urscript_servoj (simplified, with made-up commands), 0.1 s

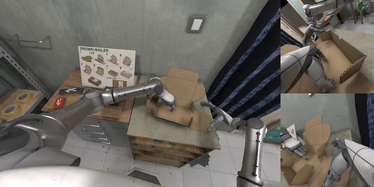R joints 7 17 15 99 74 -79 7, 556 -261 913, -13 84 -53, 99 16 0, 104, tips 6 -38 117, 25 142 112, 6 141 113, -12 141 110. L joints 45 23 -55 91 71 -65 -36, 573 -36 886, 1 0 -100, 10 100 0, 44, tips 12 -10 134, 16 -93 135, 7 -47 79, -11 -44 69. Torso joints 846. Base. Head 15 50. Camera 125 20 1540, 62 17 -77, 26 -97 0
right: servoj([0.1209, 0.2975, 0.2590, 1.7311, 1.2951, -1.3787, 0.1238])
right: rq_move(0)
right: set_thumb([0.006, -0.038, 0.117])
right: set_index([0.025, 0.142, 0.112])
right: set_middle([0.006, 0.141, 0.113])
right: set_ring([-0.012, 0.141, 0.110])
left: servoj([0.7871, 0.4069, -0.9564, 1.5943, 1.2357, -1.1325, -0.6333])
left: rq_move(147)
left: set_thumb([0.012, -0.010, 0.134])
left: set_index([0.016, -0.093, 0.135])
left: set_middle([0.007, -0.047, 0.079])
left: set_ring([-0.011, -0.044, 0.069])
set_torso([0.846])
set_base([0.000, 0.000, 0.0000])
set_head([0.2618, 0.8734])

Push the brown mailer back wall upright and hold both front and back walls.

right: servoj([0.1298, 0.2908, 0.2630, 1.7094, 1.3121, -1.3769, 0.1198])
right: set_thumb([0.006, -0.039, 0.114])
right: set_index([0.025, 0.142, 0.111])
right: set_middle([0.006, 0.142, 0.112])
right: set_ring([-0.011, 0.143, 0.109])
left: servoj([0.7892, 0.3944, -0.9808, 1.5662, 1.2115, -1.1394, -0.6251])
left: rq_move(141)
left: set_thumb([0.011, -0.008, 0.134])
left: set_index([0.017, -0.094, 0.136])
left: set_ring([-0.011, -0.044, 0.070])
set_torso([0.844])
